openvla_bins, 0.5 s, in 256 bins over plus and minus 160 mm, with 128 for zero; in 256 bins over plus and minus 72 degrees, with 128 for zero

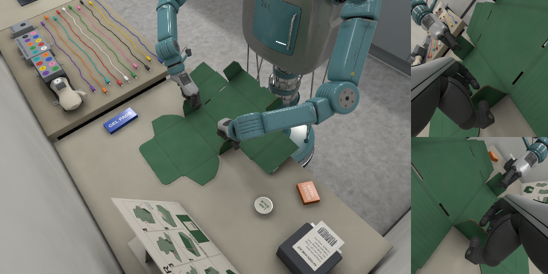R -55 -126 1156, 1 62 78, 58 63 -51, 14, tips 17 27 107, 17 67 108, 6 44 71. L 77 17 1040, 2 61 79, 58 63 -51, 16, tips 17 -25 106, 17 -68 108, 6 -44 72. Base. Camera 1700, -8 -58 -81

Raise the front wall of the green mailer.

127 121 119 128 128 128 39 128 128 128 128 128 128 128 128 128 128 121 119 128 128 128 39 128 127 128 128 128 128 128 128 128 128 128 128
